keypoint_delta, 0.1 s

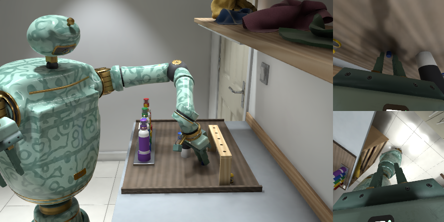R -352 356 603, 17 96 20, -63 26 -73, 32. L 135 540 1021, 35 91 21, -51 0 86, 24. Base. Camera 570, 0 32 95, 100 0 0

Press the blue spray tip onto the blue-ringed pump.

R500500500 L502504501 B500500500
